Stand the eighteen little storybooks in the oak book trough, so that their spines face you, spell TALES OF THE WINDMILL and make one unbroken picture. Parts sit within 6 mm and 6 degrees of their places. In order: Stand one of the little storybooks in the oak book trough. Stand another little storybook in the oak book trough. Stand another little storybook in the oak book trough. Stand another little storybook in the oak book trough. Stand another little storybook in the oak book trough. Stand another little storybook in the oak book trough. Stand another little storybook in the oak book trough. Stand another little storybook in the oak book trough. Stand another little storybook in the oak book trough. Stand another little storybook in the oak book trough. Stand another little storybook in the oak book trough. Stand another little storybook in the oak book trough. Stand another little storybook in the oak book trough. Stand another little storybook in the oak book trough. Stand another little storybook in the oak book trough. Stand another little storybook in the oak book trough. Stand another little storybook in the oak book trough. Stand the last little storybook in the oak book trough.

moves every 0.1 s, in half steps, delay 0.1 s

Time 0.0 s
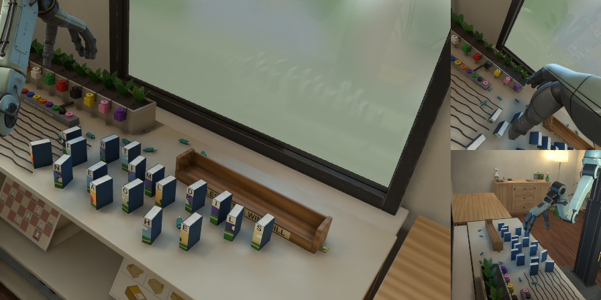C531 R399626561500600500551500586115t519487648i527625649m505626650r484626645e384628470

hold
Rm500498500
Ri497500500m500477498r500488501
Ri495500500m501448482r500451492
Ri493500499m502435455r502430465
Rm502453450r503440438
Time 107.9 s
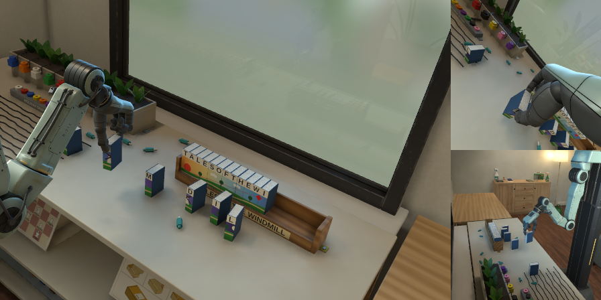C531 R449663513507600498534499594034t520519649i519591650m508553577r486550568e403662432

R605488484498508500500t500511499
R605488484500508498500
R603490486500510498500
R603492486500510498500
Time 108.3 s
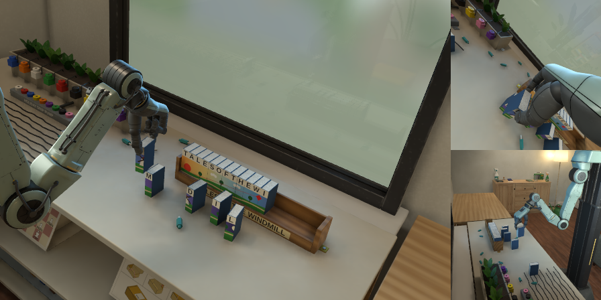C531 R469661510506600497538500592035t519519649i519591650m508554576r486552568e412660438

R605492484500508498500
R605492484500508498500
R605492486500508500500
R605492486502508500500
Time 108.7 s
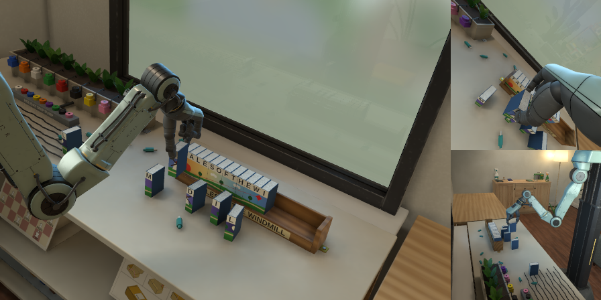C531 R493659507506600497544500590035t519519649i519591650m508554576r486552568e425656442

R605494484502508498500
R603496484500508498500
R605496486500508498500
R605496486500508498500
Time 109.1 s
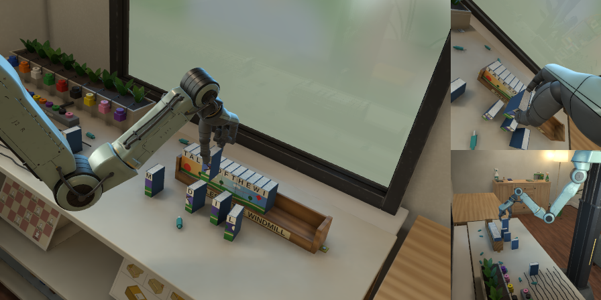C531 R516658504505600497549500587035t519519649i519591650m508554576r486552568e440650445

R603496486500508498500
R603496486502508498500
R603496486502506498500
R601498487500506498500
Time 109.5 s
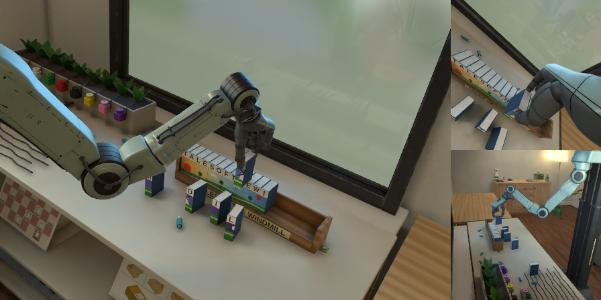C531 R542658500504600497555500584035t519519649i519591650m508554576r486552568e458638446

R595498487500506498500
R573498490
R550498493
R522500499501502496500
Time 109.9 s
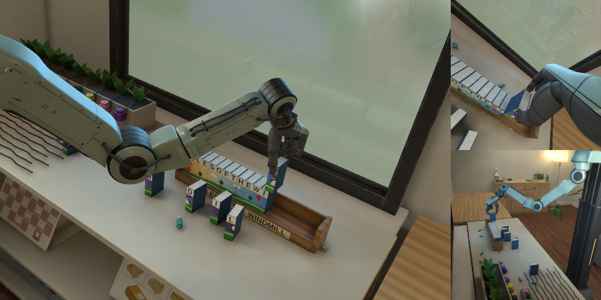C531 R560657497504600496557501582035t519519649i519591650m508554576r486552568e467630446

hold
R498500502t501509499
hold
R500502502
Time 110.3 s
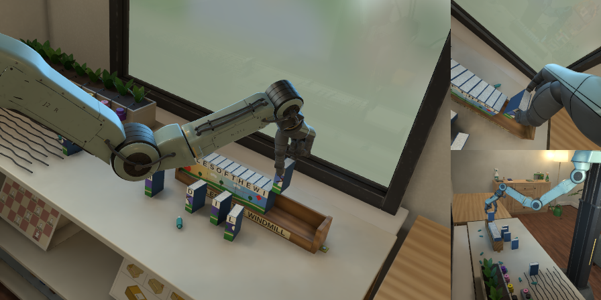C531 R563657497505600497558499582035t519519649i519591650m508554576r486552568e469628446

R498514502502500500500
R498528500504500501500
R498548500
R498562500
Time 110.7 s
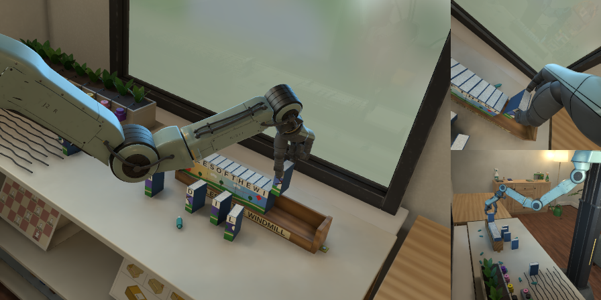C531 R562661497505600498558499582035t519519649i519591650m508554576r486552568e468629446

R496566503502500498500
R499558504
R499548504
R497536504
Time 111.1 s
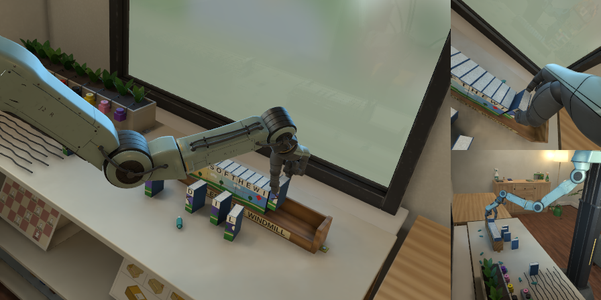C531 R562676498505600499558497582035t519519649i519591650m508554576r486552568e465633445

R497524504
R496514503
R498506502
R500504502498500500500
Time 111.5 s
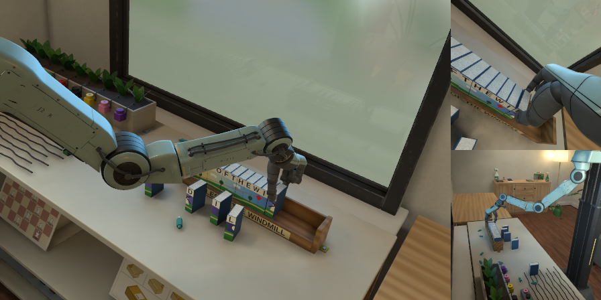C531 R562681498505600499558497582035t519519649i519591650m508554576r486552568e464634445

hold
hold
hold
R496500501t500507499i501493499
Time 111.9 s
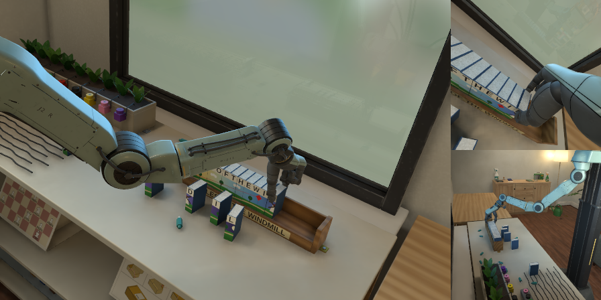C531 R562681499505600499558498582035t519519649i519591650m508554576r486552568e464633445

R496500501498500498500t500502500i500498500
R496500501t500499500i500501500
R498498500
R500490500t500499500i500501500
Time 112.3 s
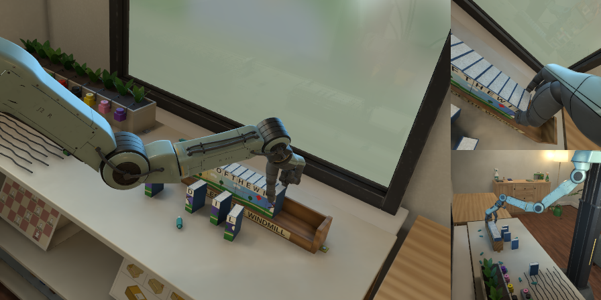C531 R561681499506600497558499582036t519518649i519592650m508554576r486552568e463634445

R500476500i500501500
R498454500t500497500i500503500
R490436501500502500500t500494500i500507500m500499504r500498503
R460438505500502502500t500491500i500509500m500499507r500499506
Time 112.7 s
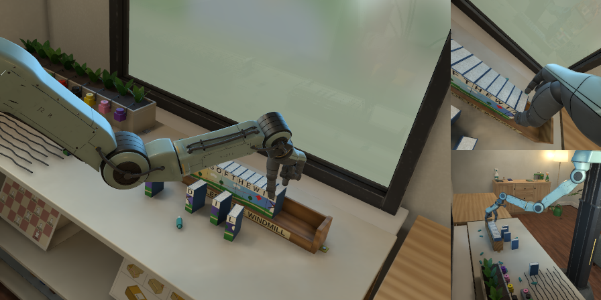C531 R561676499506600498558498582039t519516649i519594650m508554576r486552568e464634446

R429454509501502504500t500491500i500509500m500500507r500499506
R407480510501504504500t500495500m500500507r500499507
R399502511501504504500t500499500m500500506r500498505
R397520512501502506500m500499505r500498505
